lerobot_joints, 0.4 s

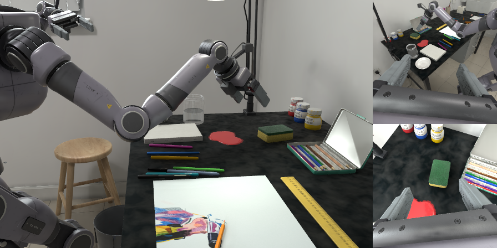R joints 30 43 17 87 32 -84 172, 530 -594 887, 66 -23 -72, -23 -97 10, 94. L joints 53 25 -20 112 -80 82 -35, 399 50 1062, -1 -94 -33, -97 9 -23, 94. Torso joints 268. Camera -412 -1098 1158, 74 59 -32, 62 -78 0
{"right_j1.pos": 29.8, "right_j2.pos": 43.3, "right_j3.pos": 17.3, "right_j4.pos": 86.9, "right_j5.pos": 31.8, "right_j6.pos": -84.0, "right_j7.pos": 172.1, "right_grip.pos": 100, "left_j1.pos": 53.2, "left_j2.pos": 24.7, "left_j3.pos": -20.1, "left_j4.pos": 112.2, "left_j5.pos": -79.7, "left_j6.pos": 81.5, "left_j7.pos": -35.5, "left_grip.pos": 100, "t1.pos": 268.0}

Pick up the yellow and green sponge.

{"right_j1.pos": 53.0, "right_j2.pos": 30.5, "right_j3.pos": 21.2, "right_j4.pos": 59.4, "right_j5.pos": 2.4, "right_j6.pos": -81.8, "right_j7.pos": 173.2, "right_grip.pos": 100, "left_j1.pos": 53.0, "left_j2.pos": 24.8, "left_j3.pos": -20.1, "left_j4.pos": 112.2, "left_j5.pos": -79.7, "left_j6.pos": 81.5, "left_j7.pos": -35.6, "left_grip.pos": 100, "t1.pos": 269.0}
